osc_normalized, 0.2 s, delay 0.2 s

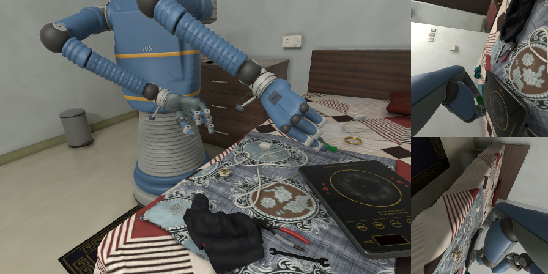R 436 328 125, 73 56 -40, -64 76 -10, 37, tips 27 31 198, 27 118 200, 11 70 120, -19 65 106. L 651 740 191, -3 78 -62, -100 -7 -3, 4, tips 27 -54 198, 29 -96 201, 11 -72 101, -19 -69 90. Camera 1341 551 518, -89 -20 -41, -19 98 -6

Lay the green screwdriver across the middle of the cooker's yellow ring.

[0.000, 0.000, 0.000, 0.000, 0.000, 0.000, 0.52, 0.000, 0.000, 0.000, 0.000, 0.000, 0.000, 0.000, 0.000, 0.000, 0.000, 0.000, 0.000, 0.040, 0.130, -0.168, 0.153, 0.015, -0.079, 1.00, 0.000, 0.000, 0.000, 0.000, 0.000, 0.000, 0.000, 0.000, 0.000, 0.000, 0.000, 0.000]
